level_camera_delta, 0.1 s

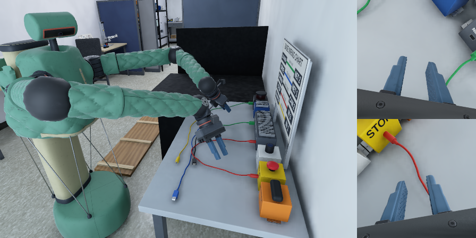R 141 508 675, 39 78 -49, -79 1 -61, 30. L 242 507 1085, 56 77 29, 47 -1 -88, 30. Base. Camera 586, -2 46 89, 100 4 0

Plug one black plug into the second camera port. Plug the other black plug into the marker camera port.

R483500517500517501500 L491501556500480501500 B500500500
